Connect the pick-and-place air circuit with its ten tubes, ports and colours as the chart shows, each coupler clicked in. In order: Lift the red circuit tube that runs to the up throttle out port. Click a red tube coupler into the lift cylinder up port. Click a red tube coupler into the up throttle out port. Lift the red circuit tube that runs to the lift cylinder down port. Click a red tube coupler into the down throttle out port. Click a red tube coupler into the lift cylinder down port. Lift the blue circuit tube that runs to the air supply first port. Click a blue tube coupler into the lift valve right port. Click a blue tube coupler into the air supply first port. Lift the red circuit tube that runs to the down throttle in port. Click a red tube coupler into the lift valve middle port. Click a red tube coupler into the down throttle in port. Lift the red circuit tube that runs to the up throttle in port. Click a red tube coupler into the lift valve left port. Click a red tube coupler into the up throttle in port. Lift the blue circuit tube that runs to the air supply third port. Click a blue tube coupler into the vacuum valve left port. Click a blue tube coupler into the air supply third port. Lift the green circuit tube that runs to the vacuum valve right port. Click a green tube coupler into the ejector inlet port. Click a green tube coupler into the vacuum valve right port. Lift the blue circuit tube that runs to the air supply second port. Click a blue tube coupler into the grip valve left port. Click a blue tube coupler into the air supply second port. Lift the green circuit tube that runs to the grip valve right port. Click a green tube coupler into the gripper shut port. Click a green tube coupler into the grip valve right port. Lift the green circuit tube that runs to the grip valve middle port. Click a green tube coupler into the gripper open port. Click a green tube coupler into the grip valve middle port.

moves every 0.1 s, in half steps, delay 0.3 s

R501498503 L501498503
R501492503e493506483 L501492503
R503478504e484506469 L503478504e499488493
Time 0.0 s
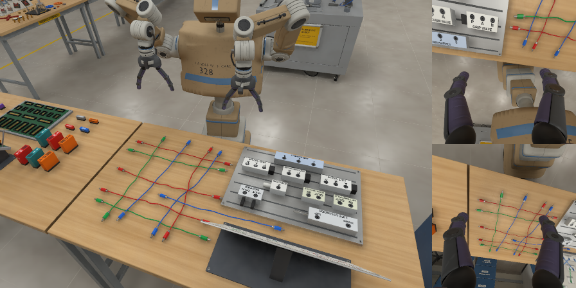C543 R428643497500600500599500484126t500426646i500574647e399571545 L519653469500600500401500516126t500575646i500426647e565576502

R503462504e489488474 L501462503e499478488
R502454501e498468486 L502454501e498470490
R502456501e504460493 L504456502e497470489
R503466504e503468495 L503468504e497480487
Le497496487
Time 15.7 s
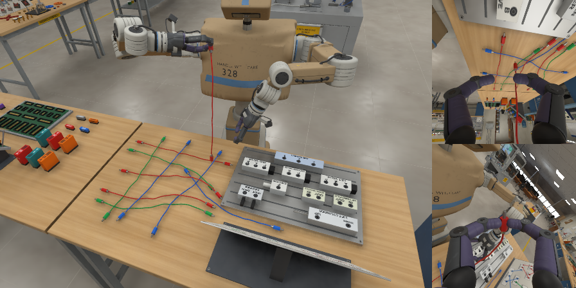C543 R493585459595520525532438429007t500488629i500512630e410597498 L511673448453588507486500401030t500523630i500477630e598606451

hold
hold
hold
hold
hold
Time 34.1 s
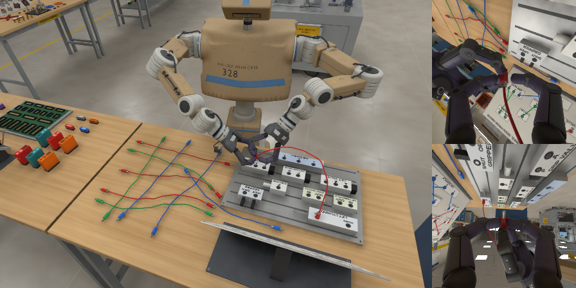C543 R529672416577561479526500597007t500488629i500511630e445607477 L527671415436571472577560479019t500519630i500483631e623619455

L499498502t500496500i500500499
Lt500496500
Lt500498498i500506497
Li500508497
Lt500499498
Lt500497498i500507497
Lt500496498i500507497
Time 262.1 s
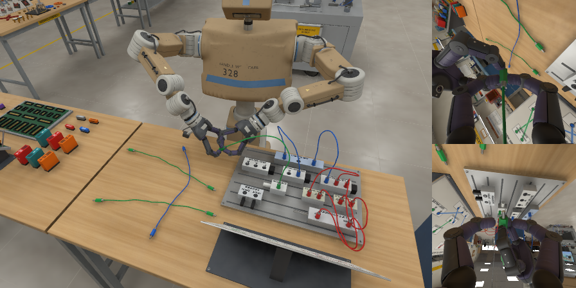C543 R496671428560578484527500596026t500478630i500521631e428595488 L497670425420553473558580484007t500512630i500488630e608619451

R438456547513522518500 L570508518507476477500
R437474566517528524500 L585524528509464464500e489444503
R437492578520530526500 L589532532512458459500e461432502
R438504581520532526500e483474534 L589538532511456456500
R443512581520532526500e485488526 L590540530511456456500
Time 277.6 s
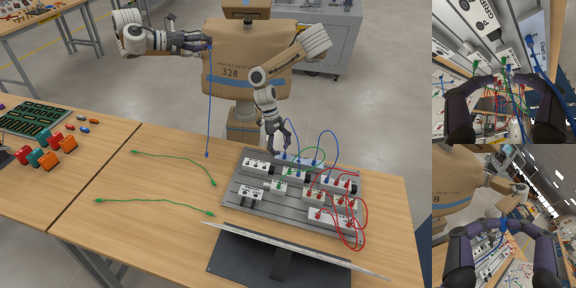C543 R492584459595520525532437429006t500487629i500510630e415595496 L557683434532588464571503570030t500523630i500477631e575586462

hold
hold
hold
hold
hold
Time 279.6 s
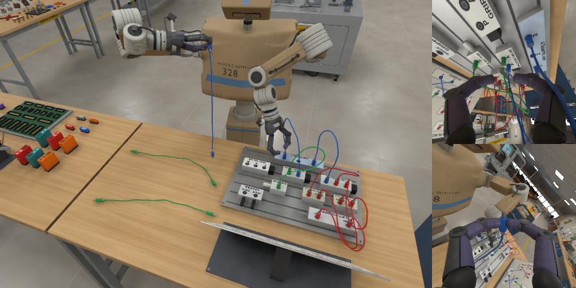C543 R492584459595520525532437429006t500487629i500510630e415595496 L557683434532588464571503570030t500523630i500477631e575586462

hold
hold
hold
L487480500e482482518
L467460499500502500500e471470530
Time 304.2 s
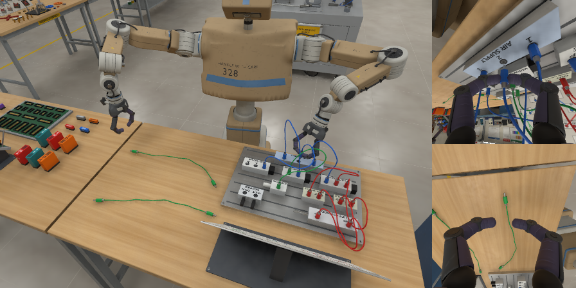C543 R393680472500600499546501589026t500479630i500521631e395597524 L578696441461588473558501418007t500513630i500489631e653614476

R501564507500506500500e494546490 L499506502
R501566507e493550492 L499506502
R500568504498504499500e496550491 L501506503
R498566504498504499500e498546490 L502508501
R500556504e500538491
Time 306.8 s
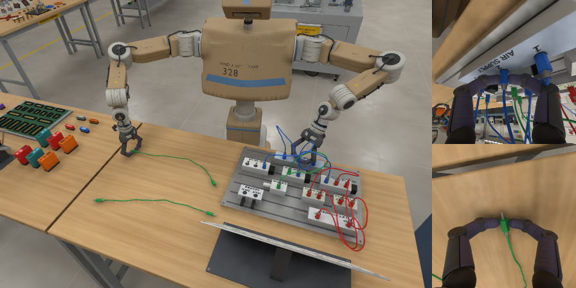C543 R393717474500600500551500586013t500485630i500514630e393618520 L577704441459587473557502418007t500513629i500488630e652618475

R501480503t500515491i500478485 L503502504
R501476503t500515492i500479487 L503498504501500503500
R502470501 L503496504
R503462504i500478486
R502464501t500514491
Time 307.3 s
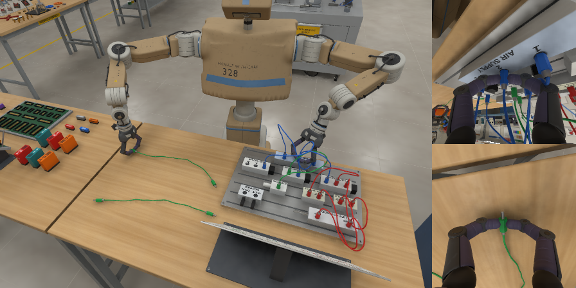C543 R393714474500600500551500586007t500487628i500511628e392617521 L577703441459588474557502418007t500513630i500489631e653618475

hold
hold
hold
hold
hold
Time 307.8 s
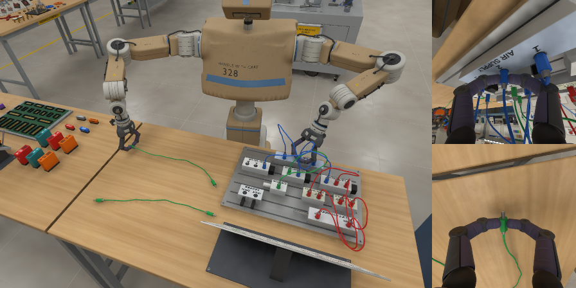C543 R393709474500600500551500586007t500488629i500511629e392614522 L577703441459587474557502418007t500513630i500489631e653618476

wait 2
R501470503 Lt500486490i500523483
R503442504500504500500 Lt500495495i500511492
R508422502495516493500 Lt500506500i500494498
R513416500488530485500 L504494505t500511500i500488500
R526416498484540478500 L512478511500500500500t500511501i500486501
R541420494485548472500 L525458517t500509501i500491501
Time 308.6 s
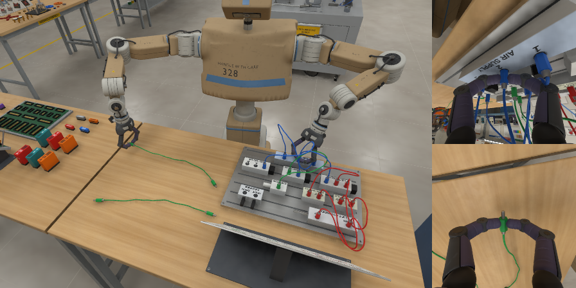C543 R393701474501600499554500584007t500488629i500511629e391611526 L577703441459587474557502418008t500514629i500489630e653618476

R554428492488548467500 L536438523i500497501
R562432489489548465500 L543426526500502500500t500503500
R566438489492546462500 L544416529t500499500i500501500
R572440487495546457500 L543408531501504498500t500497500
R575444485499542454500 L531406527501504498500
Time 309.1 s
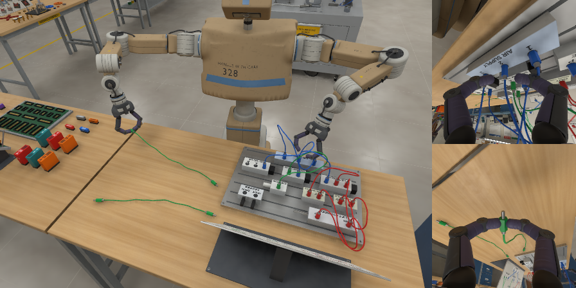C543 R403680471520596481582494557007t500488629i500511629e388610538 L583693445459587474557502418034t500527630i500476631e660615486

R579446482502540452500 L518400523501504498500t500498500
R582448481508536450500 L494400517
R586448481511532447500 L469402511501504498500e480440474
R588452482514528446500e502502501 L444414505
R591452481519526445500e500498496 L426424500501504498500
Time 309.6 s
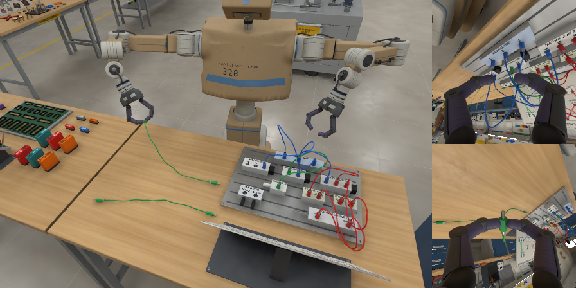C543 R424665466545583467589460521007t500488629i500511629e387612544 L591668452459587474555501416030t500524630i500477631e665611496

R589454480523522447500 L414444501
R594452479527518447500 L402458502502504501500
R594452479531512448500 L400476503502506501500
R600452477537508449500 L394486500
R598452476540504453500 L396496501499504502500e403454448
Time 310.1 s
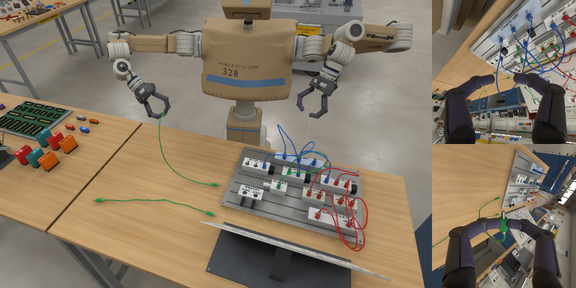C543 R448652461570562465563423490007t500488629i500511629e388612541 L573649452460588475553500415030t500524630i500477631e651591482

R600450477543500457500 L396504501497504501500
R597448478544494462500 L401512501497504501500
R597446478545492465500 L402524502499504502500
R600442477549488471500e546504407 L408540500
R592440478549484475500e552500408 L417556500499504502500
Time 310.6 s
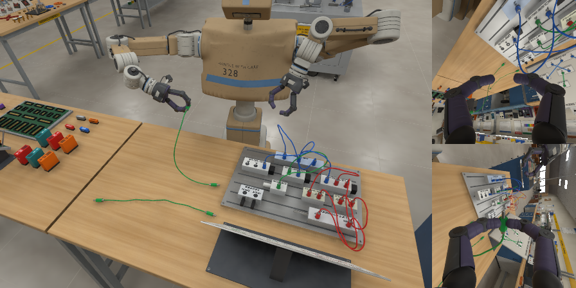C543 R474639454590539480527414456006t500487629i500511629e392612523 L545648452460589477549500413030t500524630i500477631e624579468

R576430483540486483500 L431568498
R557422489531488489500 L439574496496504503500
R531422496516494495500 L448568491e437544474
R511426501505498498500 L458554490
R503438504 L477530493
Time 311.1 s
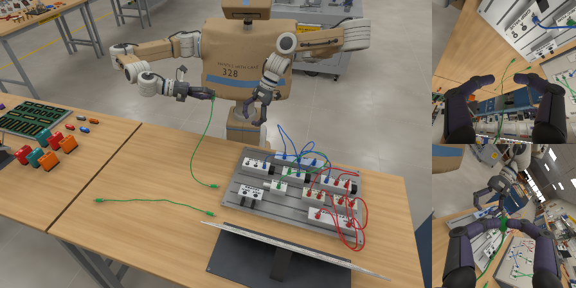C543 R497622449598522504518434427006t500487629i500511629e404611502 L522663452460589479547500412030t500524630i500477631e599586458

R503448504
R504456502
R504466502 L504498500500500500500
R504470502
R504476502
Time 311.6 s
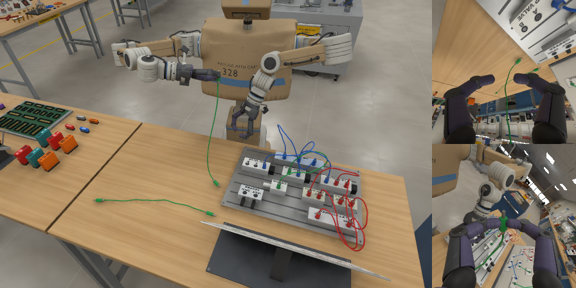C543 R499605448598520507518438424006t500488629i500511629e407605500 L514673450459589478546500411030t500524630i500477631e592590456

R503478504
R503480504
R504480502
R504476502
R503468504
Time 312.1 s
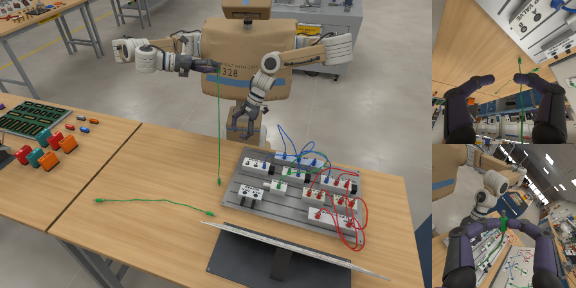C543 R499599448598520507518438424006t500487629i500511629e408602500 L514673450459589479546500411030t500524630i500477631e592590456

R503462504
R504458502
R504458502
R503462504
R503468504
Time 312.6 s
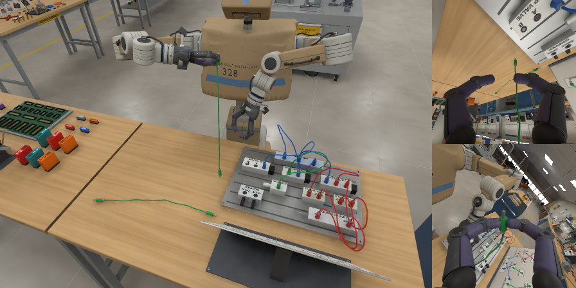C543 R499591448598520507518438424006t500488629i500511629e410598499 L514673450459589479546500411030t500524630i500477631e592590456

R503482504
hold
hold
hold
R504496502
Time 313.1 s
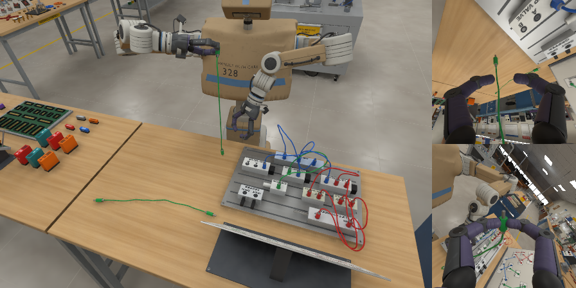C543 R499584448598520507518438424006t500488629i500511629e412595499 L514673450459589479546500411030t500524630i500477631e592590456

B500497501
B501487508
B502473517
B502459526
B503448532
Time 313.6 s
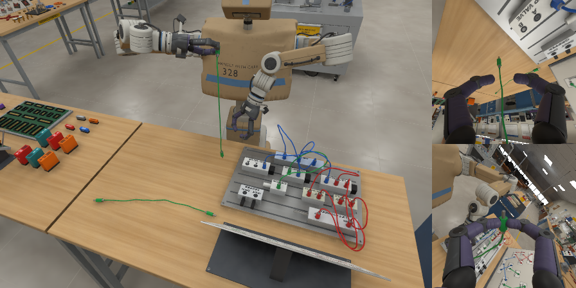C543 R499584448598520508519438424006t500488629i500511629e410595498 L514673450459589478546500411030t500524630i500477631e591590457

B504444535
B504443536
B504449532
B503459525
B502471517
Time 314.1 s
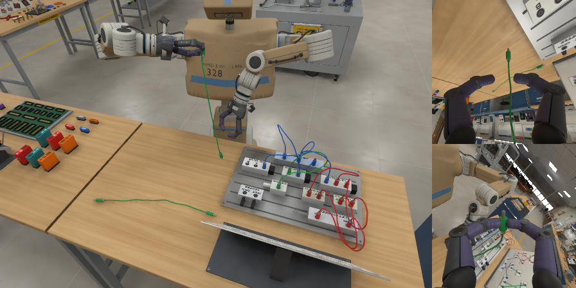C543 R483584447596520518527438427006t500488629i500511629e390595487 L498673451462589474555500417030t500524630i500477631e574591467

B500488507
hold
hold
hold
hold
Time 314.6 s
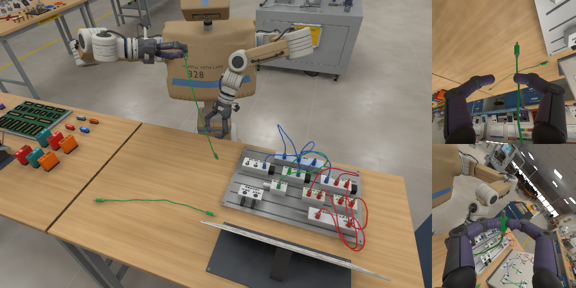C543 R474584446595520524531438428006t500488629i500511629e381595481 L489673451464589472561500421030t500524630i500477631e566591471

hold
hold
hold
hold
hold
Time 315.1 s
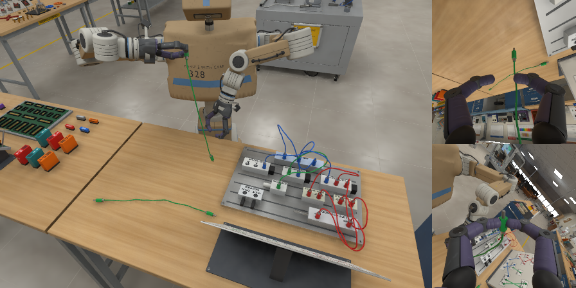C543 R474584446595520524531438428006t500488629i500511629e380595481 L489673451464589472561500421030t500524630i500477631e565590471

hold
hold
hold
hold
hold
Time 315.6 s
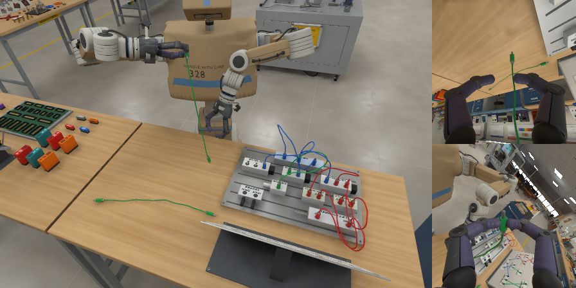C543 R475584446595520524531438428006t500488629i500511629e380595481 L489673451463589472561500421030t500524630i500477631e565590471

hold
hold
hold
hold
hold
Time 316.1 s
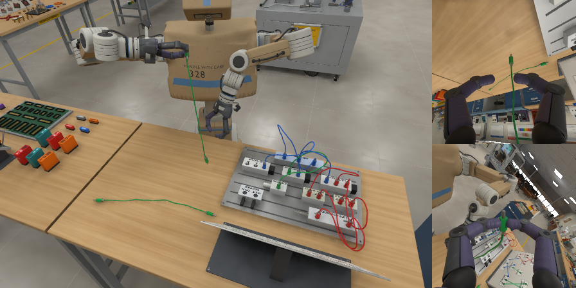C543 R475584446595520524531438428006t500488629i500511629e380595481 L489673451463589472561500421030t500524630i500477631e565590471

hold
hold
hold
hold
hold
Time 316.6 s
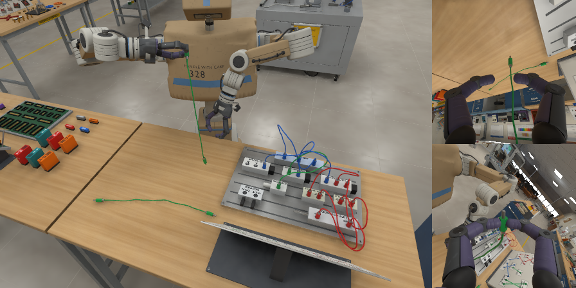C543 R475584446595520524531438428006t500488629i500511629e380595481 L489673451463589472561500421030t500524630i500477631e565590471

hold
hold
hold
hold
hold
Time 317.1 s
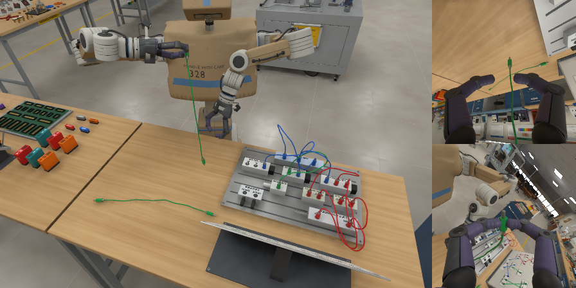C543 R475584446595520524531438428006t500488629i500511629e380595481 L489673451463589472561500421030t500524630i500477631e565590471

hold
hold
hold
hold
hold
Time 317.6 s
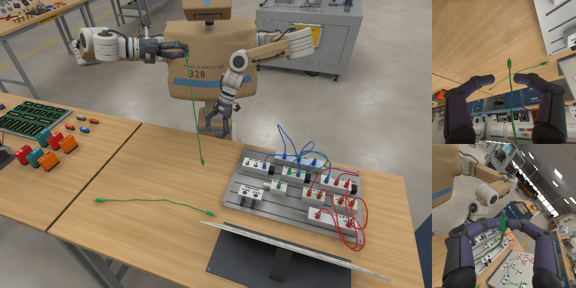C543 R475584446595520524531438428006t500488629i500511629e380595481 L489673451463589472561500421030t500524630i500477631e565590471

hold
hold
hold
hold
hold
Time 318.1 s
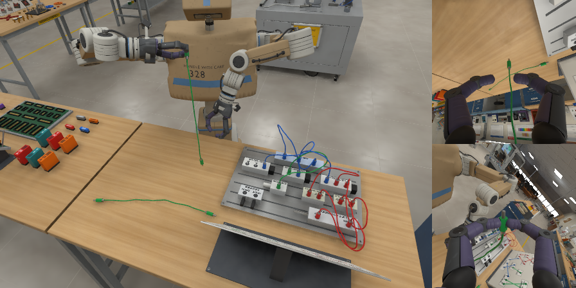C543 R475584446595520524531438428006t500488629i500511629e380595481 L489673451463589472561500421030t500524630i500477631e565590471

hold
L495516493501500498500
L487536482502500496500
L480552474503500495500
L476560468503500495500
L473564466501500494500
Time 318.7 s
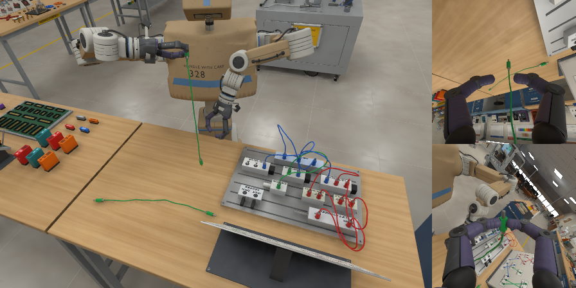C543 R475584446595520524531438428006t500488629i500511629e380595481 L488675449464589472561500421030t500524630i500477631e563593469

L469560464500500496500
L469548468500500496500
L473532475
L476522481
L481514484500500500500
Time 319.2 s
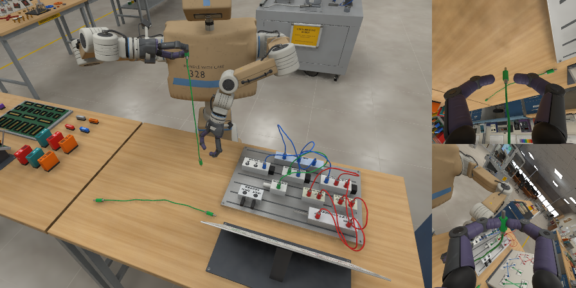C543 R475584446595520524531438428006t500488629i500511629e380595481 L481692440469592475560498420030t500524630i500477631e550605467

L488506492
hold
hold
L504496502
hold
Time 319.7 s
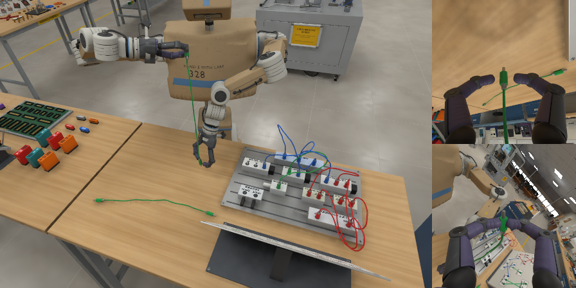C543 R475584446595520524531438428006t500488629i500511629e380595481 L475697436471592476560498420030t500524630i500477631e544609467

hold
L500496500t500496500i500505500
L498496499
L497496501t500496500i500505500
Lt500497500i500505500
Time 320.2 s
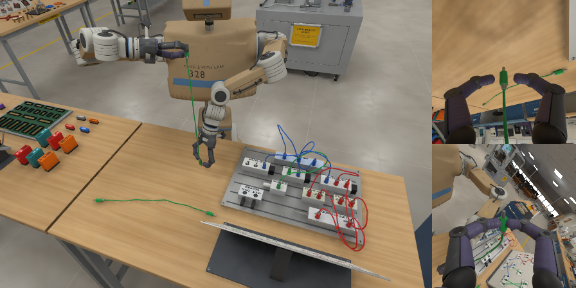C543 R475584446595520524531438428006t500488629i500511629e380595481 L475697435470592475560498420030t500524630i500477631e544609467

Lt500497500i500505500
Lt500497500i500505500
Lt500497500i500505500
Lt500496500i500505500
Lt500496500i500505500
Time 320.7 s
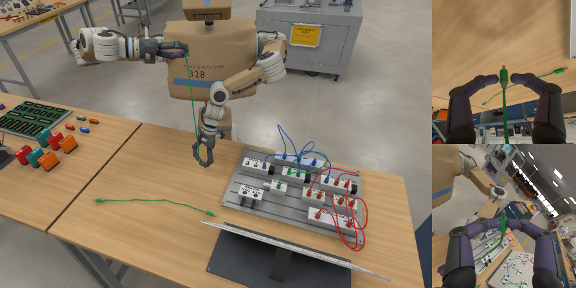C543 R475584446595520524531438428006t500488629i500511629e380595481 L474697435470592475560498420016t500518630i500485631e543609467

Lt500498498i500505497
Lt500492494i500514490
Lt500486490i500522483
Lt500485489i500523483
Lt500484490i500524483
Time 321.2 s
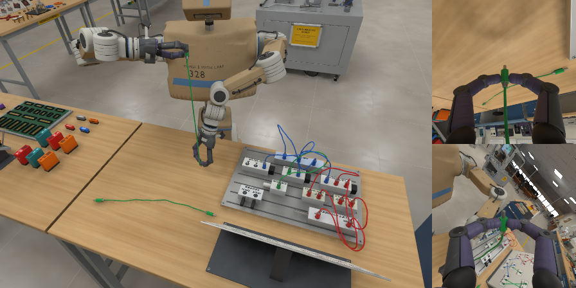C543 R475584446595520524531438428006t500488629i500511629e380595481 L474697435470592475560498420009t500515630i500489631e543609467

hold
R503502504 L504494502
R503522504 L512478499500496500500
R504544502497498501500 L525462495500490500500e513472502
R508558497483492503500 L552464486501474498500
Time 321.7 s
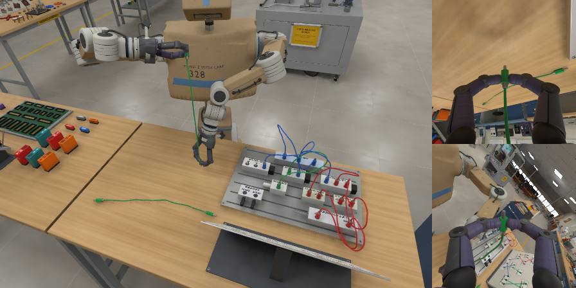C543 R475584446595520524531438428006t500488629i500511629e380595481 L474697435470592475560498420007t500514630i500490630e543609467

R513564493466484505500 L576474478501456498500
R518566491453478508500 L592484473503446499500
R518564491449476508500 L600492472503444499500
R519564489448474509500 L600496468500442500500
R517562489448476509500 L596500466498442499500e531498500
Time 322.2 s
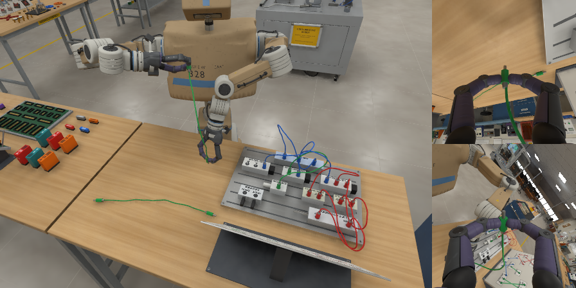C543 R476598445592526528538428442006t500488629i500511629e382596479 L487690431478593469578498437007t500514630i500490630e552603467

R519562489449476508500 L593502460496442500500e525504499
R519562489451476508500 L586504454496444500500e519512498
R520564488448476509500 L581510443495442502500
R520562488449476508500 L568512434492446503500
R519560489449476508500 L547512434493454501500
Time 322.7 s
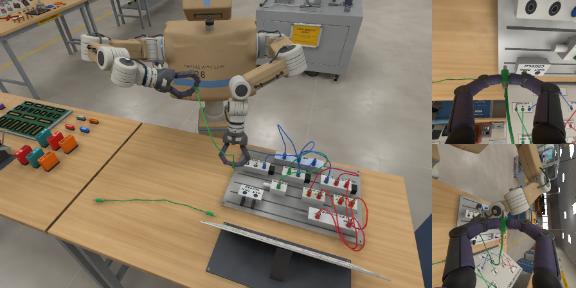C543 R480617441583547531552415492006t500488629i500511630e393589477 L513690420496592461599499486007t500514630i500490630e562604466

R519562489449476508500 L531512440493462501500
R519564489448476509500 L518510448493478501500
R519564489448476509500 L511508461
R519562489449476508500 L506502480
R519560489449476508500
